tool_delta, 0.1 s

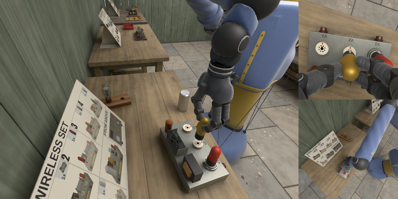R 183 383 365, -1 100 -1, 39 -1 -92, 20, tips 0 -21 176, 15 21 178, -15 22 178. Base. Camera 568, 0 63 78, 100 0 0

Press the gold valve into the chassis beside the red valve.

R501500502500500500485t500520491i500482493m500484494 B500500500
